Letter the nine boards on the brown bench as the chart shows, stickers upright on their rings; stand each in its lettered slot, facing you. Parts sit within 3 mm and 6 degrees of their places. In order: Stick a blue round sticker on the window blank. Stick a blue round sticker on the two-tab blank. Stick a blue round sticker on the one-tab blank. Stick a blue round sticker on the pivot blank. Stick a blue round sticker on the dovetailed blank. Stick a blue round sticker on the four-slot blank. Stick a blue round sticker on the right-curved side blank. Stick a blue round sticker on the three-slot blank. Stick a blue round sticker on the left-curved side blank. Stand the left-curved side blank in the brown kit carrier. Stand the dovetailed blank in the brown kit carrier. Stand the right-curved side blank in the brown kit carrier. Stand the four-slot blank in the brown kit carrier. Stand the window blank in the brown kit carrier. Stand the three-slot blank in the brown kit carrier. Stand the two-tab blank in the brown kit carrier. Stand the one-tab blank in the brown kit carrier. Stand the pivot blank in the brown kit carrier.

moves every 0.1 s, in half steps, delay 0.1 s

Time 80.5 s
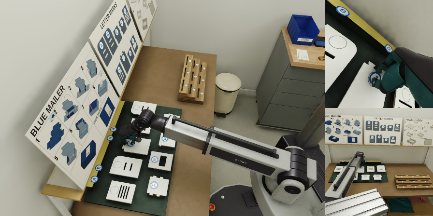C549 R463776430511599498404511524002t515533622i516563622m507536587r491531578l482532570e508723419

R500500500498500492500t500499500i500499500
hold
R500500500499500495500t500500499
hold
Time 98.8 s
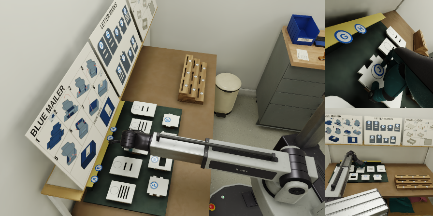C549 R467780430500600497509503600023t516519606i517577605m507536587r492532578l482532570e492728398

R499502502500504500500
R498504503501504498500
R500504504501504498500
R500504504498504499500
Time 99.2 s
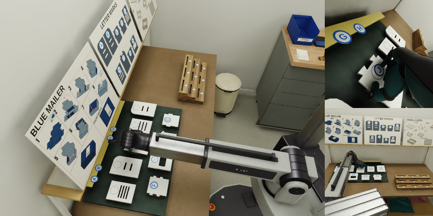C549 R467781430501600498511502599023t516519606i517577605m507536587r492532578l482532570e491728398

R500504504498504499500
R499504502500504500500
Ri499502501
hold
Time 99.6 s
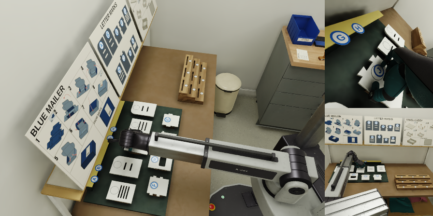C549 R467781431501600497514502599022t516519606i517576604m507536587r492532578l482532570e490728399

Rt501500500
Ri499502502
R499502502
R499498502
R499496502i499503501
R499498502503500499500
R501500503i500500499
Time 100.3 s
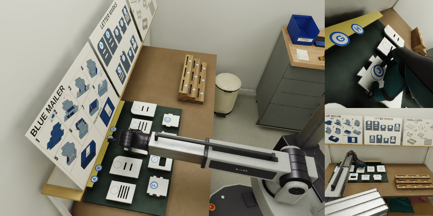C549 R467780431501600498514502599023t517519606i516578606m507536587r492532578l482532570e490728399

R500502500i500499499
R500504500
Ri500499500
R500504500
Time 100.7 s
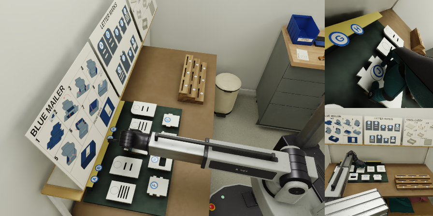C549 R467781431501600499514501599023t517519606i516578605m507536587r492532578l482532570e490729399

R498504499
R498506499
Rt499500500
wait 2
R498506499503500499500t500502499i500497500
R498506499504500498500t500501500i500499500
R498506499503500499500t500504499i500496499m500500498r500499498l500500499
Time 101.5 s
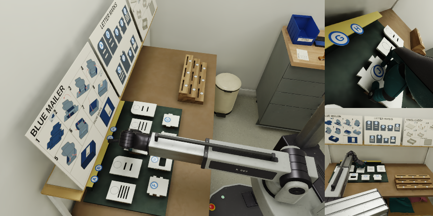C549 R467781431501600500514500599022t516519606i516577605m507536587r492532578l482532570e490729398

Rt501507499i501493499m500498496r500499496l501499496
Ri501494499m500498496r500499496
Rt501503499i501496499m500498496r500499496l502499496
R498504499t500502499i500496499m500498496r500499496l501499496
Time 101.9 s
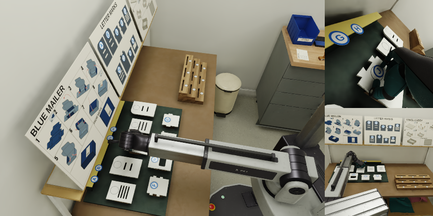C549 R467781432501600501514499599014t517525604i517573605m507534583r492531575l482531567e490729398

Rm500499496r500499496
Rm500499496r500499496l501500497
Ri500498501m500500497r500499496
Ri500499501r500500497l500501500
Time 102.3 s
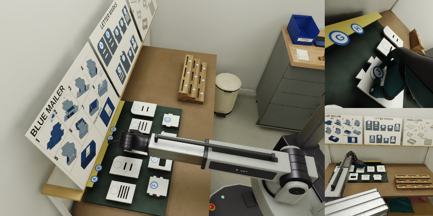C549 R467781432501600501514499599009t517527603i518569604m507533577r492529570l483531561e490730398

Rm500501501r500501499l500501502
Rt501500500i500502501m500504510r499502508l499502510
R499504502t501502500i500501501r499502508
R498504503i500498500m500502506r499501504l500501505
R499504506t500503499i500497499m500499497r500499496l501500498
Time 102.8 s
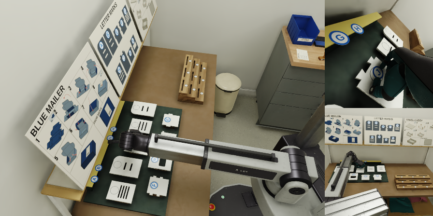C549 R467781432501600501514499599010t517527603i518569604m507536584r491531577l482532568e490730398

Rt500503499i500497500r500499496l501499496
Rm500498496r500499496l501499496
Rt500502500i500498501m500498496r500499496l501499496
Rt500502500i500498500m500499496r500499496l501500496
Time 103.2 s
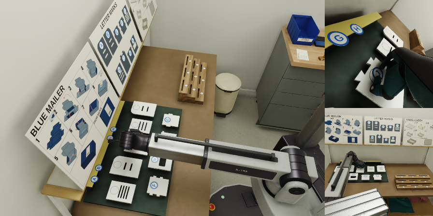C549 R467781433501600501514499599004t517531603i518566603m507534581r491530574l483531565e490730399

Rt500502500i500498500m500499496r500499496l501500497
Rt500502500i500498500m500499496r500499496l501500497
Rt500502500i500498500m500499496r500499496
Rm500500497
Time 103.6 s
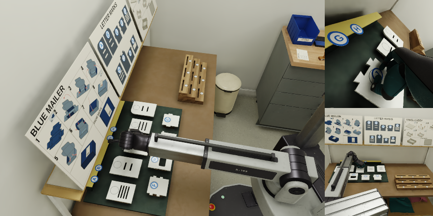C549 R467781432501600501514499599000t517534603i518563603m507532575r492529568l483531559e490730399

Ri500499501m500501500r500501498l500500501
Rm500501502r500501500l500500503
R498502499505500499500t500501500i500498500r500501499
R498502499511500497500t500498501i500500501m499502507r500501506l500501507
R498502496514500497500
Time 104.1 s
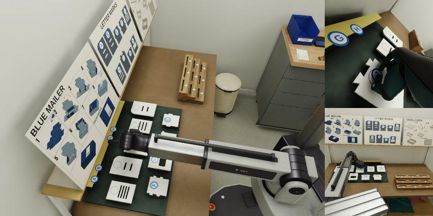C549 R467781433502600504514496599000t517535603i518562603m507533576r492530569l483531561e490730398

R498500496515500498500t500497502i499501502m500501505l500501505
R499500497514500499500m500501503r499501503
R499502497513500498500t500497502i500501500m500501503r499501503l500501502
R499502497514500497500i500500499m500501503r500501503l500501502
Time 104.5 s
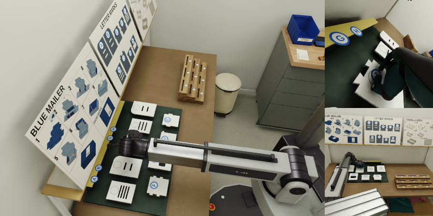C549 R467781432503599514514486598000t518534603i518563606m507535583r491531576l482531567e490732394

R498502496515500498500m500501503l500501502
Rt500497502l500500502
R498506499t500496502m500501502l500500502
Rl500500502
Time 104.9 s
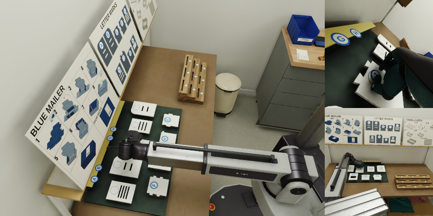C549 R467780432504598521514479597001t517534604i518563605m507536586r492532578l482532570e489734391

hold
Rt500496502
R500498500
R500488500
R499474502t500497501
R499462502t500501499
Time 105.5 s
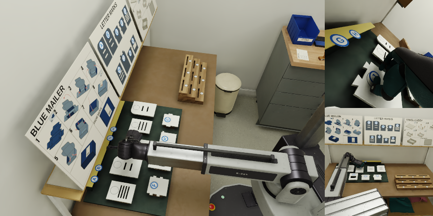C549 R467778432504598521513479597005t517530606i518563605m507536587r492532578l482532570e489733391

R500456500t500502498
R498458499
R497472501t500502499
hold
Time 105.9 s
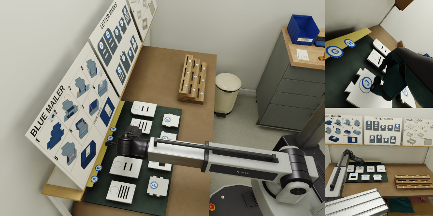C549 R467769432504598521513478597003t517532604i518563605m507536587r492532578l482532570e489726391

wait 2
Rt500499502i500501502
Rt501493507i499510510m499504507
Rt501481515i499523515m498524528
Rt499468516i502533511m497551535
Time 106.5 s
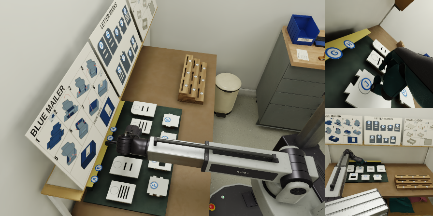C549 R467769432504598521513478597011t518529609i517570612m506539592r492532578l482532570e489725391

Rt498470510i506528504m499557525
R500500500t500478503m501536509
Rt500488500i504506499m502517500
Rt499494500m502510499
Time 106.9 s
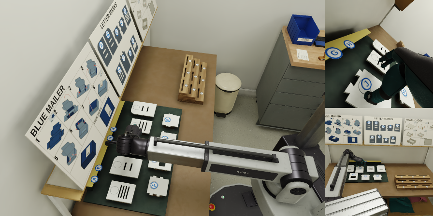C549 R467769432504598521513478597087t517496623i522602620m504595624r492532578l482532570e489725391

Rt497497500m501508499
R490500494498498508500
R472500485493492524500
R461502479488488535500
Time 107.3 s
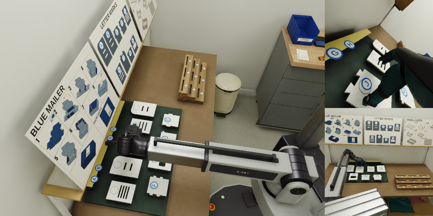C549 R466769432502598521513479597093t515490622i524603619m506605623r492532578l482532570e489725390

R463504480484486542500
R466504482484486546500
R472504485484486546500
R475504487484484546500
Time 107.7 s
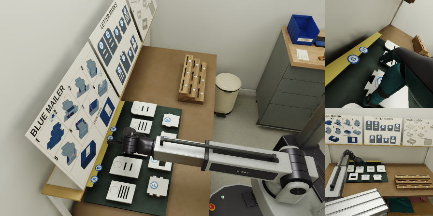C549 R457770427472596510508492599093t515490622i524603619m506605623r492532578l482532570e497724391

R478504489484484546500
R481504489484484546500
R483504490484484546500
R486504492484486546500
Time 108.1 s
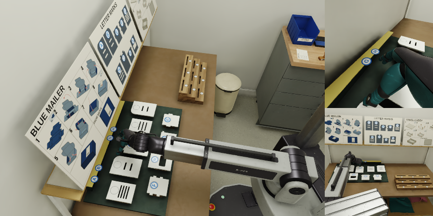C549 R450770424439579492496507600093t515490622i524603619m506605623r492532578l482532570e511730396

R489508496484486546500
R492508498486486543500
R496508500487488537500
R497506501491492527500
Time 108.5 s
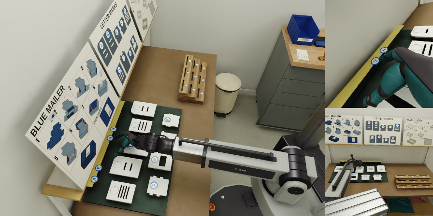C549 R448771422419555477482514597093t515490622i524603619m506605623r492532578l482532570e519740401

hold
hold
hold
R498502499500500504500
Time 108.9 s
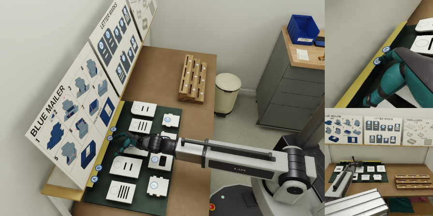C549 R447771422415547474479516596093t515490622i524603619m506605623r492532578l482532570e521742402

R497502498498498511500
R497500498497498512500
R500498500500500512500
R501492498500500507500
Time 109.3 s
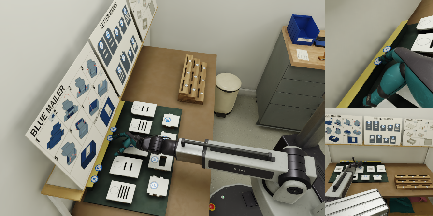C549 R447771422413540473477515596093t515490622i524603619m506605623r492532578l482532570e522745402

R501488498
R498482499
R500478496
R507474474501502494500
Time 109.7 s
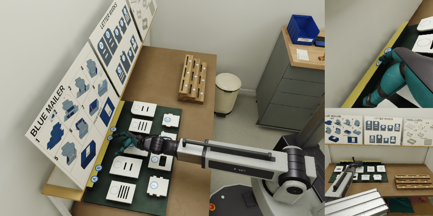C549 R447767422412538473477515596093t515490622i524603619m506605623r492532578l482532570e523742402

R512476446502502489500
R517484414501502487500
R517492391502500485500
R515498378500500484500
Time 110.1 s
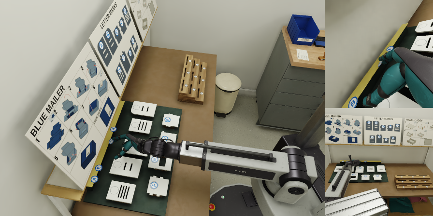C549 R450763411414544474479515597093t515490622i524603619m506605623r492532579l482532570e524737392

R510504375501500482500
R507506373501500482500
R503508376502500485500
R500508383502500485500
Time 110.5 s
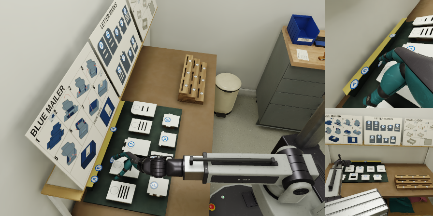C549 R453764382421556476482516597093t515490622i524603619m506605623r492532578l482532570e525732364

R499506397499500486500
R498504415500500488500
R497506431500500488500
R499510448500500488500
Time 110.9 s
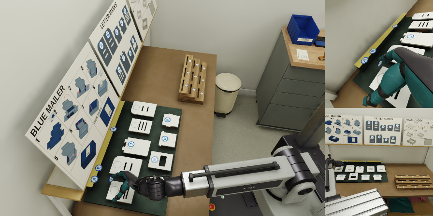C549 R454765363425562478484516597093t515490622i524603619m506605623r492532578l482532570e523730351

R497514463501500487500
R494514480502500480500
R491512492504500470500
R494510499505502454500
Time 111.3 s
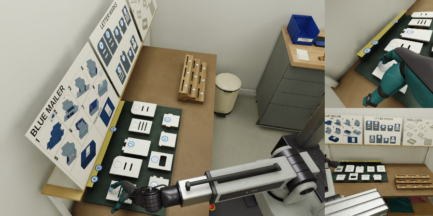C549 R454768354434572479487516598093t515490622i524603619m506605623r492532579l482532570e516728342

R496508500507502441500
R496510500507502439500
R496512500505502445500
R497508501505500465500
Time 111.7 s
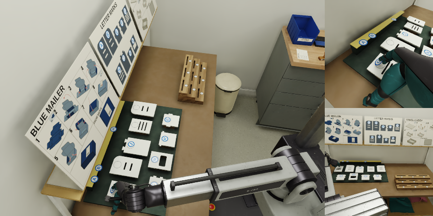C549 R454771354463591484495515599093t515490622i524603619m506605623r492532578l482532570e502722340

hold
R499500502499500497500
hold
hold
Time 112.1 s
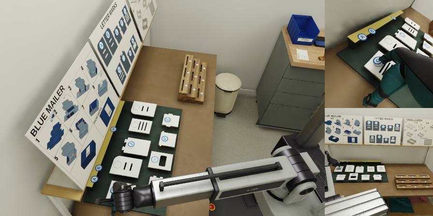C549 R454772354477596485497514599093t515490622i524603619m506605623r492532578l482532570e494720339

hold
hold
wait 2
R497510501503502476500
R495520501505506454500
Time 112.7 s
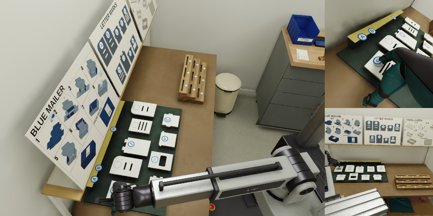C549 R454772354477596485497514599093t515490622i524603619m506605623r492532578l482532570e494720339

R488520500505504449500
R488516500505502454500
R488516500502502454500
R488518500501502456500
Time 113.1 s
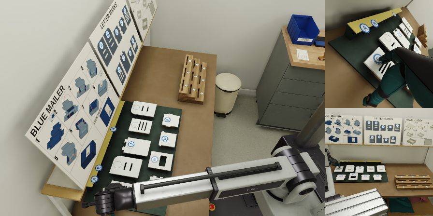C549 R454776354514599490505510599093t515490622i524603619m507605623r492532578l482532570e471723336

R493516500500500472500
hold
R502510501497500498500i501500500
R502508501495500504500
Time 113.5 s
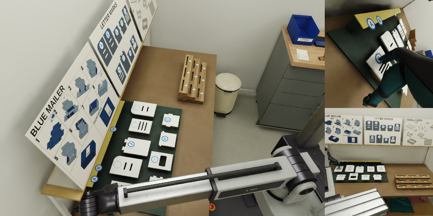C549 R453776354530595492506506600093t515490622i523604619m506606623r492532578l482532570e464725335

R508500502493500526500
R514492504491500550500m500498500
R519490504491500558500m501498501
R517490503492500556500
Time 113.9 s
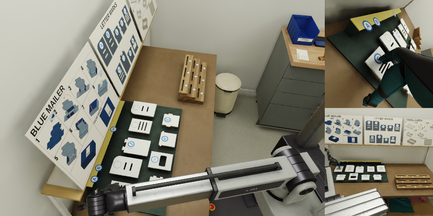C549 R454775354507599489504511599093t515490622i524604619m506605622r492532578l482532570e481722337

R515486502494500552500
R515480502496500549500
R511478502497500543500m500501499
R506480501498500534500
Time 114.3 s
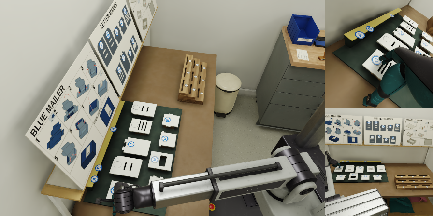C549 R456772354474596486500514599093t515490622i524604619m507604623r492532578l482532570e497721339

R502488501498500520500m500501500
hold
hold
hold
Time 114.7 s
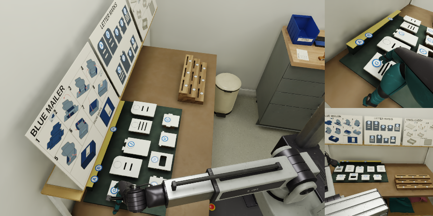C549 R456769354459590485497516599093t515490622i524604619m507605623r492532578l482532570e505721340

R502500532
R506502564501498498500
R507506589499496497500
R509510597498496496500
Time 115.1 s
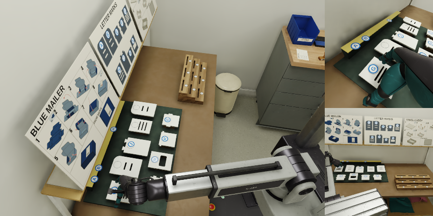C549 R457770366461590484496516599093t515490622i524604619m507605623r492532578l482532570e506722350

R509508590
R508506575499498497500
R507508558
R505512543501498498500
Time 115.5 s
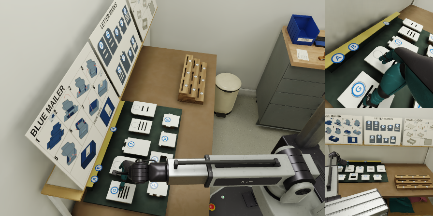C549 R459772382463591482494517598093t515490622i524604619m507605623r492532578l482532570e508722365

R503512525500498500500
R505512508501500503500
R513508498500500504500
R521502496500500504500
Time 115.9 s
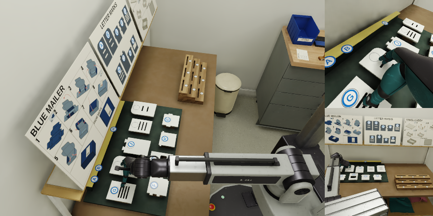C549 R461774385461590481493517598093t515490622i524604619m507605623r492532578l482532570e511725367

R531500495500500504500
R534500495500500504500
R521500496
hold
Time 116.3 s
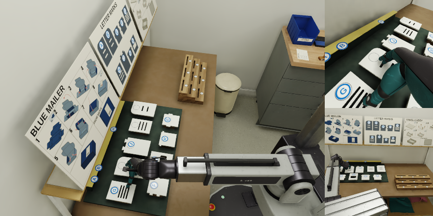C549 R467774384459589481492517598093t515490622i524604619m507605623r492532578l482532570e517725367

R500502500
hold
R500500500499500502500
R502492501498500511500
R500486500498500520500
